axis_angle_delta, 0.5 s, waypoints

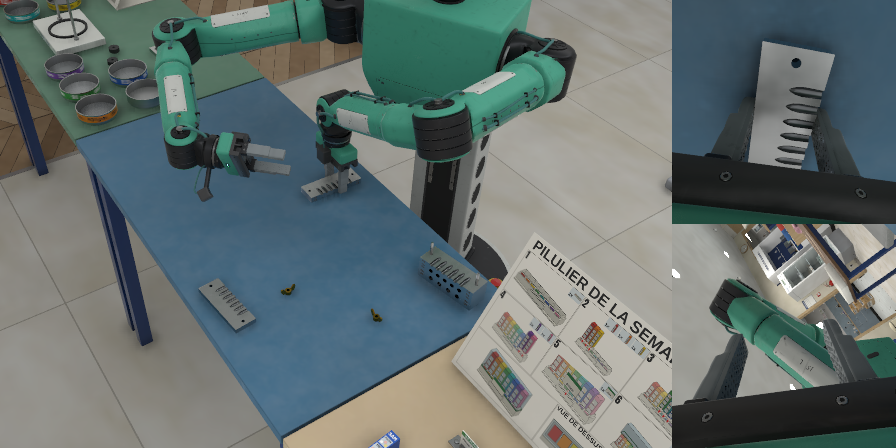R 546 -126 230, -29 96 -1, -46 -15 -88, 66. L 311 -132 13, 0 0 -100, 47 88 0, 48. Camera 1559 564 1187, -64 -36 -68, -50 87 1

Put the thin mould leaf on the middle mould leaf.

right position: -0.1 0.1 0.0
left position: 2.1 3.3 3.0; rotation: -0.04 0.00 -1.00 8.4; gripper: 3.5
